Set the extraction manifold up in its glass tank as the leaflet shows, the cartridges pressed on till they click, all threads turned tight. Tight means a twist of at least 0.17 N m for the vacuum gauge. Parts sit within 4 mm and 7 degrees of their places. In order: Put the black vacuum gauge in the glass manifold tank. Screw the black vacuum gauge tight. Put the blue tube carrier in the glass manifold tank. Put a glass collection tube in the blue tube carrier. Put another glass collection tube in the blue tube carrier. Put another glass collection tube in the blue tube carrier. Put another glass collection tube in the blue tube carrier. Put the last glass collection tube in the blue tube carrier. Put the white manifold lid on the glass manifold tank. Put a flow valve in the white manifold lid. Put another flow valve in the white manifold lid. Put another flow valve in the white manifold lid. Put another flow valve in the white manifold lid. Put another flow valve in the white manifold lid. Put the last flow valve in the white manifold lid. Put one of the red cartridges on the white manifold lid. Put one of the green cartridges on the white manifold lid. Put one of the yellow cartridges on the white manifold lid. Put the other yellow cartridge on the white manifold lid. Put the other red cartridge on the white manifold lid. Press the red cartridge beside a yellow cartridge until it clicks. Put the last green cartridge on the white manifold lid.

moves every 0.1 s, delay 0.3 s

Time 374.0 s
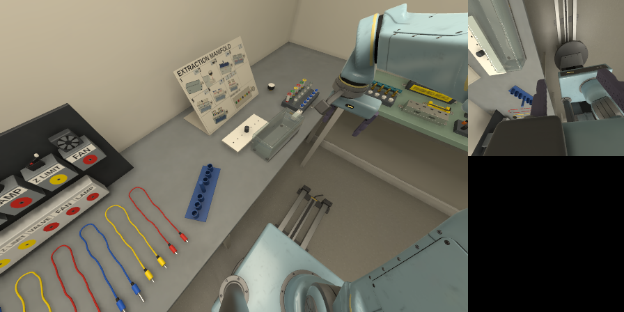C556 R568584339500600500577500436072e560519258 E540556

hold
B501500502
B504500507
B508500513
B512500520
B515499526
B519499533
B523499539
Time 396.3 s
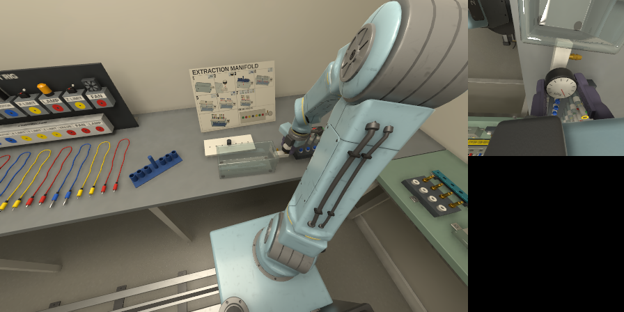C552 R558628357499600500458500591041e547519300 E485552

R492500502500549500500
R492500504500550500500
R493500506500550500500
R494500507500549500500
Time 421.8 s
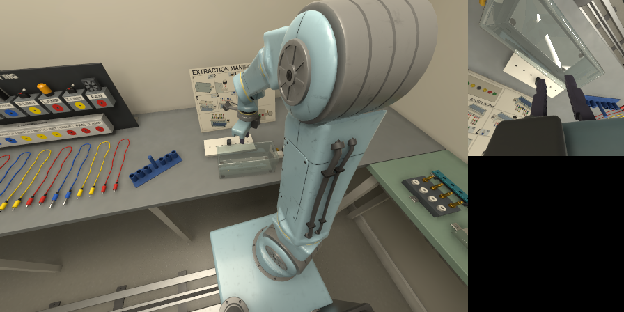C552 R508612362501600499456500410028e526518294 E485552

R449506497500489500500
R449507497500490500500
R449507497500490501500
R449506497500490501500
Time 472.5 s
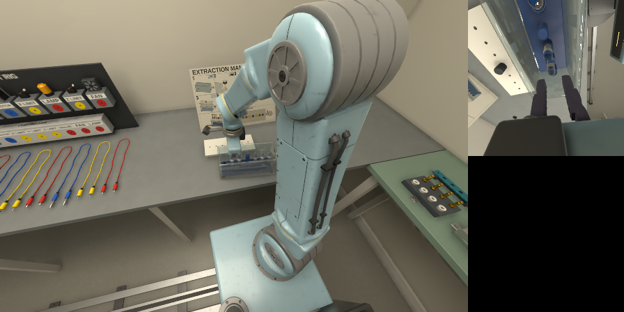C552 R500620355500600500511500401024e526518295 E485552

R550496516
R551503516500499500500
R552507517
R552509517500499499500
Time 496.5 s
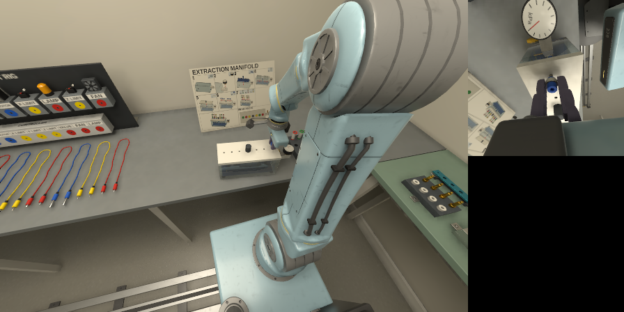C552 R537619360500600500512500401017e535518295 E485552

hold
hold
R500500500500500500510
R500500500500500500509
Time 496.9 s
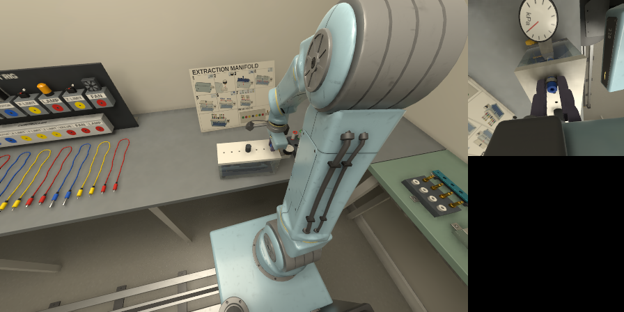C552 R537621360500600500512500401017e534518296 E485552

hold
hold
R500494500
R500484501
R504472502
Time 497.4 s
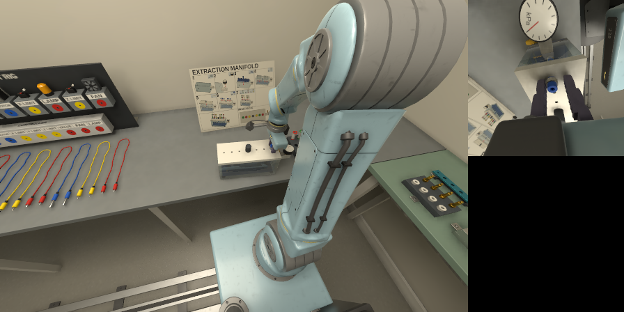C552 R537621360500600500512500401026e534518296 E485552

R510463504
R519469507500499500500
R530488510500498500500
R539507513500498500500
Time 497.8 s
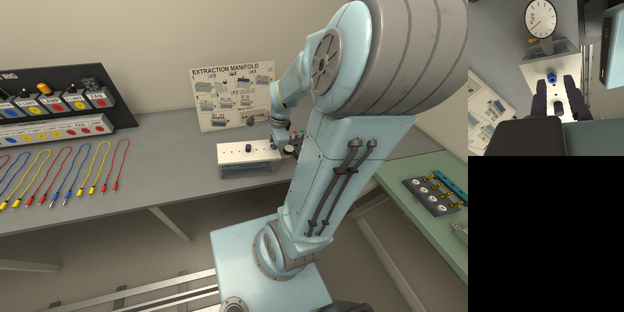C552 R538614360500600500512500401026e536517292 E485552

R543520514500498500500
R544527515500497500500
R543530515
R544532515500498500500
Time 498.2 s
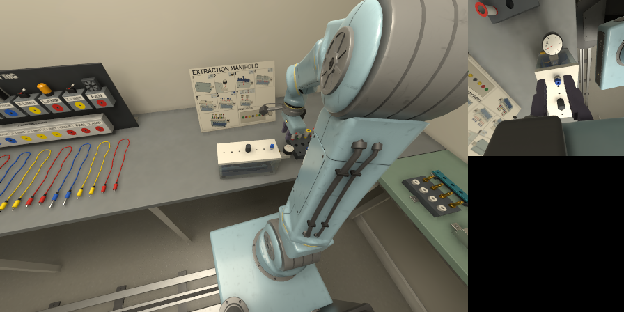C552 R550608365500600500514500401026e538517293 E485552

R541532514500498500500
R538534512500498500500
R533538511501498499500
R522536508e519517527
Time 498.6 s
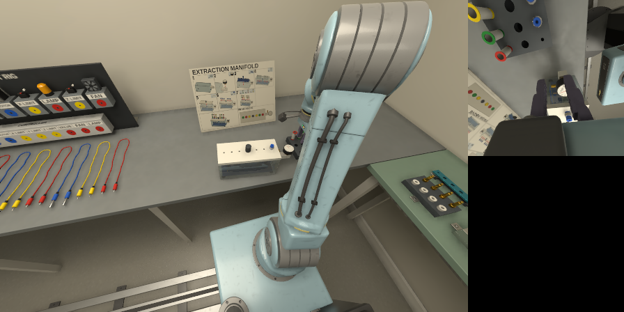C552 R570621371500600499518499402026e541522310 E485552

R510529504
R503521501500500500500
R500515500
R500509500
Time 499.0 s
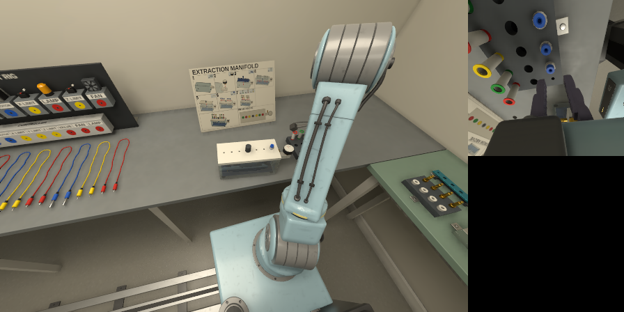C552 R584637376500600500521500402026e549530325 E485552

hold
R499500500
hold
hold
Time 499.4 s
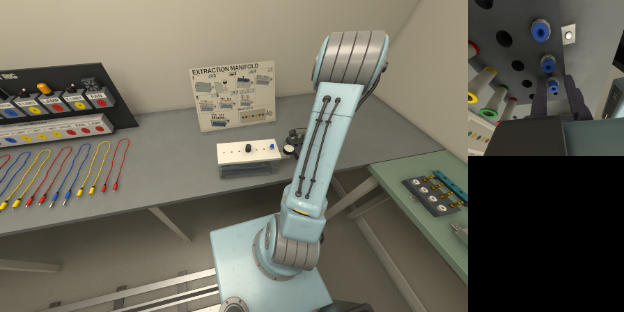C552 R585644376500600500521500402026e552533330 E485552

R500500499
R500500498500500500488
hold
hold
hold
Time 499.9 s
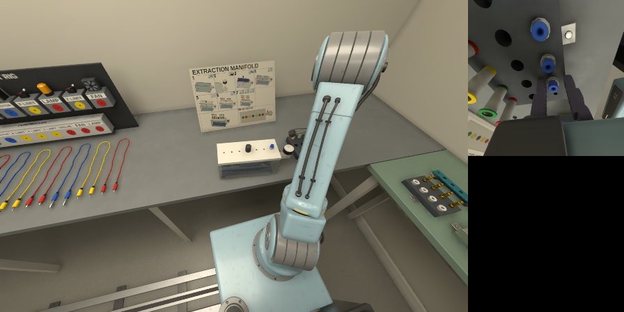C552 R585644376500600500521500402026e552533330 E485552

R500500500500500500494
hold
R500499500
R500490500
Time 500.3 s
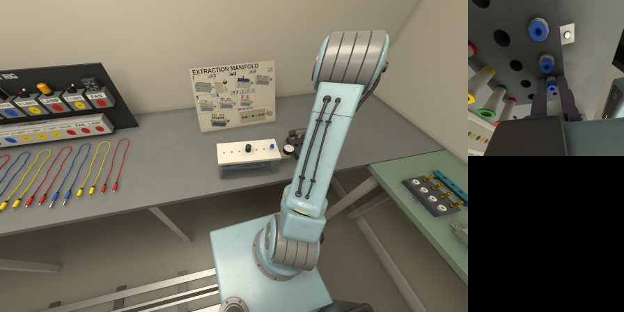C552 R585644376500600500521500402017e552533329 E485552

R500478500
R498465499
R493457498
R484456495
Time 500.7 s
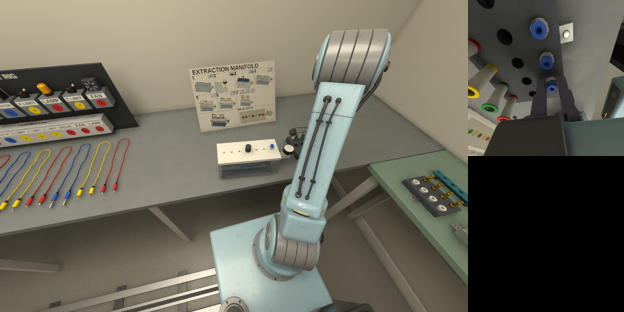C552 R585641376500600500521500402017e551532328 E485552

R474459492500501500500
R464468489500502500500
R457477487499502500500
R454483486499502500500
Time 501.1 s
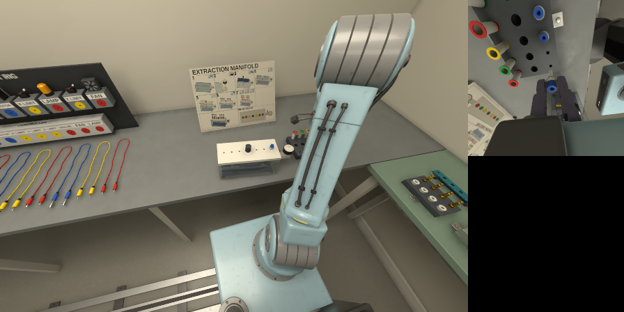C552 R580623374500600500520500402017e546525317 E485552

R452485486500502500500
R452486485500502501500
R452487486500502501500
R453490486500502500500
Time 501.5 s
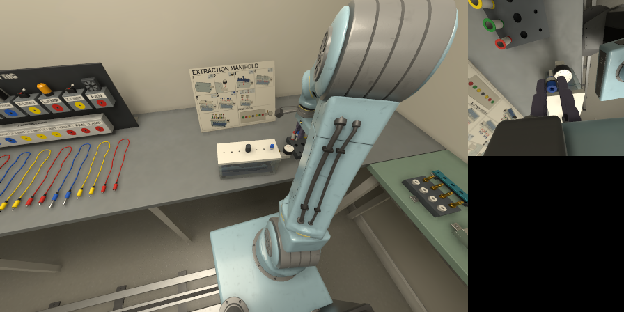C552 R560612368501600500517499401017e539519302 E485552

R454494486500502500500
R464505490500502500500
R475515493
R487517497
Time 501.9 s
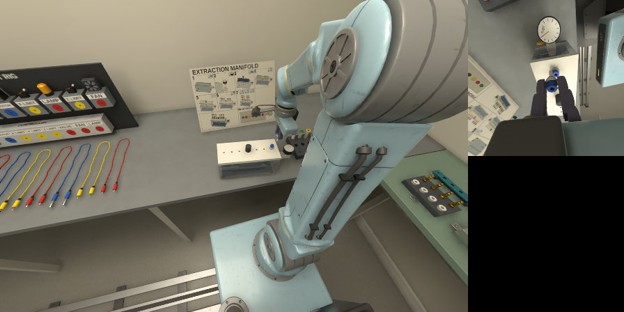C552 R539607362501600500514500401017e537517290 E485552

R496512498
R500506499
hold
hold
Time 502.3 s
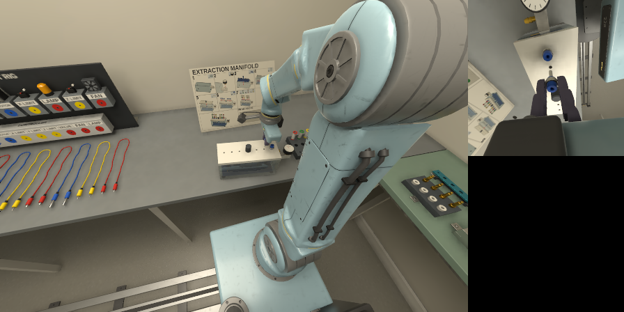C552 R530612359501600500512500401017e535517289 E485552

R500503500
R500505500500500501500
R500506501
R500506501
R500509500
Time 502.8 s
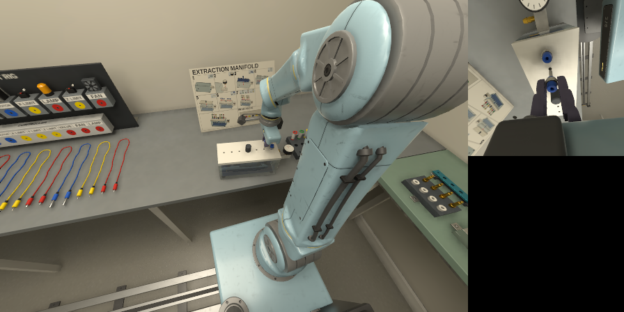C552 R530614359501600500512500401017e535517290 E485552

R500511499
R500511500
R500509500
R500507500
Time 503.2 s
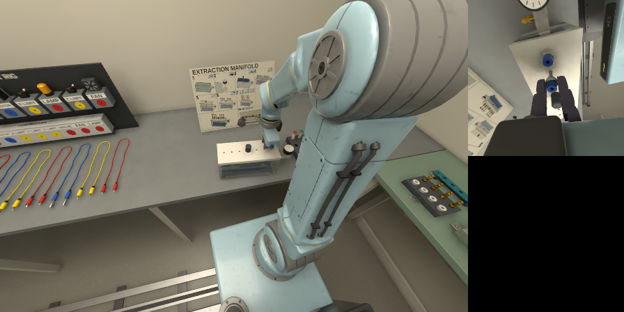C552 R530617359500600500512500401017e534517292 E485552

R500504500
R500502500
hold
hold
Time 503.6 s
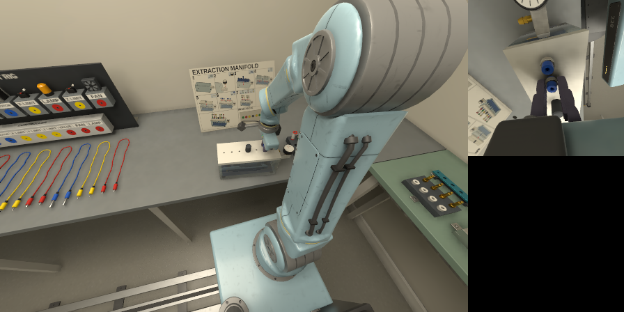C552 R530621359500600500512500401017e533518295 E485552

R500500500500500500510
R500500500500500500509
hold
hold
R500495500
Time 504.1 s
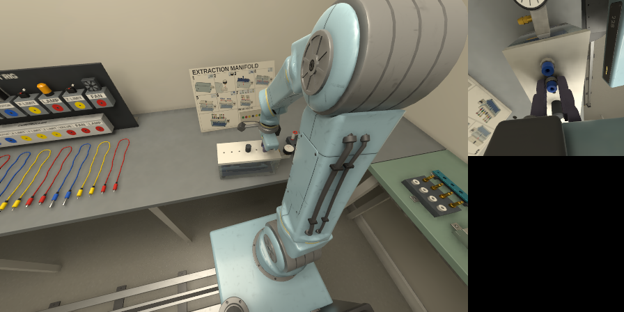C552 R530621359500600500512500401018e533518295 E485552

R500485501
R502474502
R507463503
R516464505
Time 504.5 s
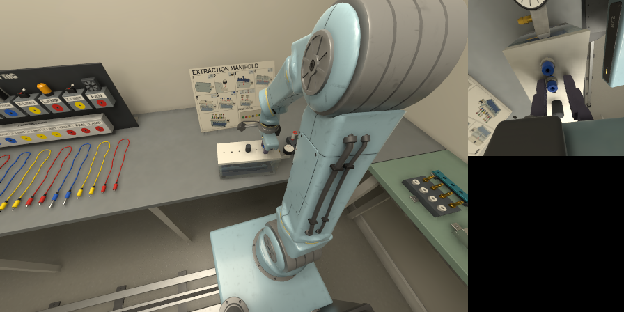C552 R530621359500600500512500401026e534518295 E485552

R526474507500499500500
R536488511
R543502513500498500500
R546513514499498500500
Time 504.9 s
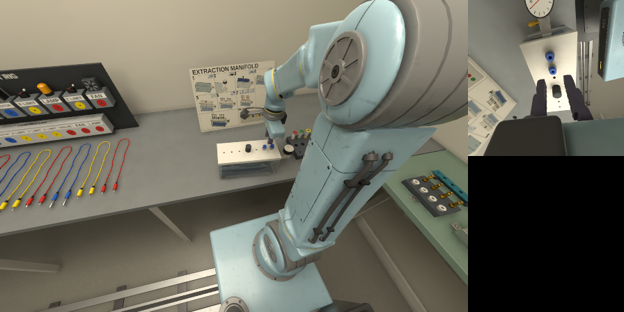C552 R533607360500600500512500401026e536516288 E485552

R544519513500498500500
R545524513500498499500
R544525513
R543526513500499500500
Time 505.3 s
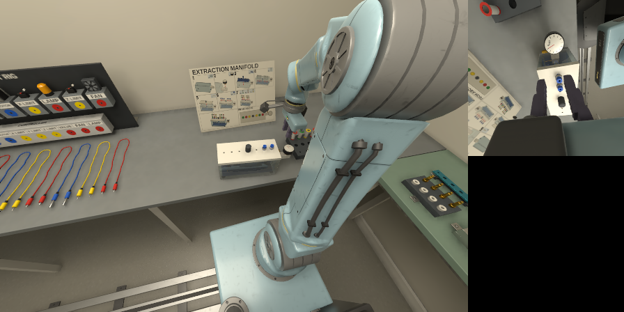C552 R550606365499600499515499401026e538517293 E485552

R542526512501498500500
R542528512
R540530512500498499500
R536532511
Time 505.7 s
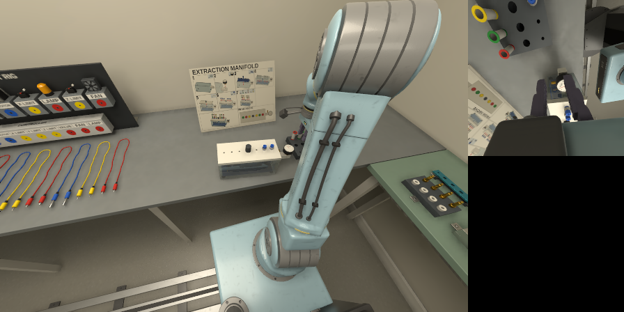C552 R570617371500600499517499402026e541521308 E485552

R530534509500499500500
R519531505
R509527503
R501519501
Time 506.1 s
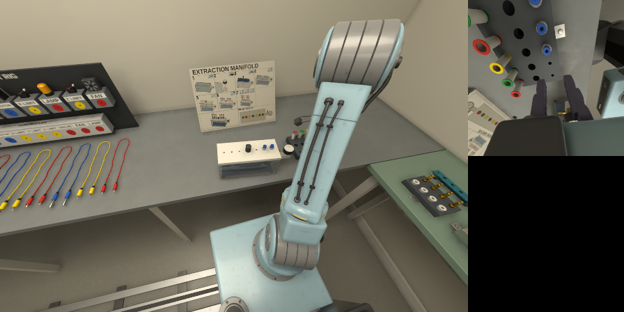C552 R588630376500600499520499402026e549529323 E485552

R500513500
R500507500
R500503500
hold
